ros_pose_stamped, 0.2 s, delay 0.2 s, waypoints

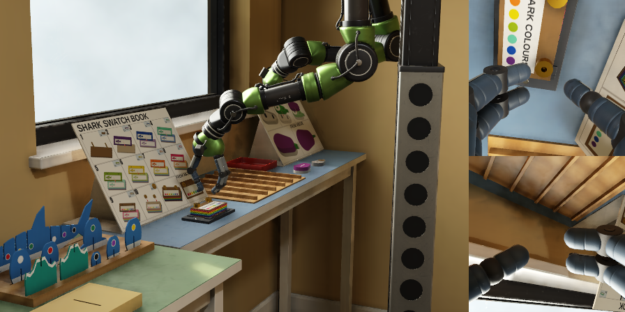R 382 -132 1002, 50 15 -85, -39 92 -7, 27, tips 0 -22 129, 12 21 130, -12 22 130. L 441 251 832, 0 0 -100, 98 -19 0, 29, tips 0 24 146, 12 -22 147, -12 -22 147. Base. Camera -15 2164 1270, 19 -97 -18, -98 -20 0
right_pose: {position: {x: 0.3820, y: -0.1318, z: 1.0020}, orientation: {x: -0.203, y: 0.940, z: 0.024, w: 0.272}}
right_gripper: {position: 0.0270}
right_thumb: {thumb_x: 0.0000, thumb_y: -0.0225, thumb_z: 0.1290}
right_index: {index_x: 0.0115, index_y: 0.0215, index_z: 0.1303}
right_middle: {middle_x: -0.0115, middle_y: 0.0219, middle_z: 0.1303}
left_pose: {position: {x: 0.4406, y: 0.2510, z: 0.8321}, orientation: {x: -0.772, y: -0.636, z: -0.002, w: 0.000}}
left_gripper: {position: 0.0286}
left_thumb: {thumb_x: 0.0000, thumb_y: 0.0236, thumb_z: 0.1455}
left_index: {index_x: 0.0115, index_y: -0.0220, index_z: 0.1468}
left_middle: {middle_x: -0.0115, middle_y: -0.0221, middle_z: 0.1469}
base: {forward: 0.0000, left: 0.0000, turn_left: 0.000}

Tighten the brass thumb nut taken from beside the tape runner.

right_pose: {position: {x: 0.3821, y: -0.1317, z: 1.0019}, orientation: {x: -0.207, y: 0.940, z: 0.025, w: 0.270}}
right_gripper: {position: 0.0273}
right_thumb: {thumb_x: 0.0000, thumb_y: -0.0234, thumb_z: 0.1289}
right_index: {index_x: 0.0115, index_y: 0.0216, index_z: 0.1303}
right_middle: {middle_x: -0.0115, middle_y: 0.0220, middle_z: 0.1304}
left_pose: {position: {x: 0.4394, y: 0.2569, z: 0.8141}, orientation: {x: -0.775, y: -0.631, z: -0.002, w: -0.001}}
left_gripper: {position: 0.0281}
left_thumb: {thumb_x: 0.0000, thumb_y: 0.0233, thumb_z: 0.1455}
left_index: {index_x: 0.0115, index_y: -0.0215, index_z: 0.1465}
left_middle: {middle_x: -0.0115, middle_y: -0.0223, middle_z: 0.1471}
base: {forward: 0.0003, left: -0.0003, turn_left: 0.000}
